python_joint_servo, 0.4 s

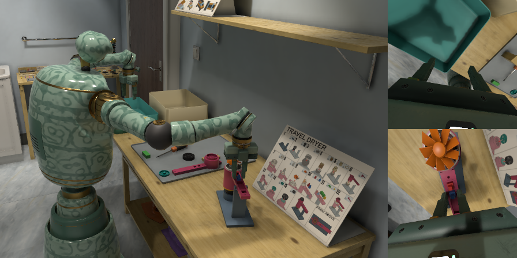R joints 91 91 -77 80 127 -115 -33, 385 -641 166, 1 0 -100, 86 -51 1, 23. L joints 107 64 -86 116 139 -121 105, 439 301 210, 0 0 -100, 19 -98 0, 80. Torso joints 274. Base. Camera -432 -1421 792, 57 73 -38, 80 -60 3
right.servo_j([1.586, 1.589, -1.339, 1.388, 2.221, -2.001, -0.572])
right.gripper.move(0.023)
left.servo_j([1.872, 1.123, -1.496, 2.032, 2.430, -2.119, 1.835])
left.gripper.move(0.080)
torso.move(0.274)
base.move(0.000, 0.000, 0.000)

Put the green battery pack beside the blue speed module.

right.servo_j([1.631, 1.587, -1.265, 1.427, 2.307, -2.178, -0.442])
left.servo_j([1.872, 1.124, -1.496, 2.032, 2.429, -2.118, 1.835])
